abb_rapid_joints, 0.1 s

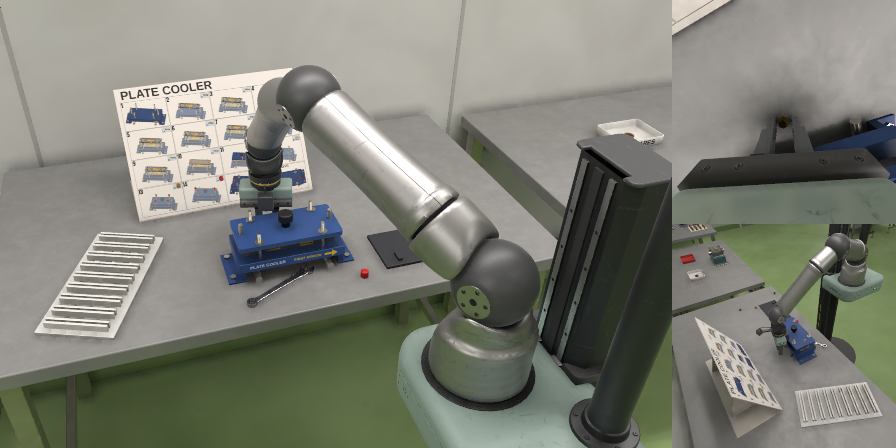R joints 60 62 -24 75 28 49 15, 214 -604 18, 0 0 -100, -96 27 0, 22. Torso joints 573. Camera 461 558 856, -27 -77 -57, -95 32 2
MoveAbsJ [59.9,61.6,-23.9,75.4,28.1,49.0,14.5], vmax, fine, tool0;
g_MoveTo 21.6;
Set_torso [572.6];

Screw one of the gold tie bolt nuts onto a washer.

g_MoveTo 0.0;
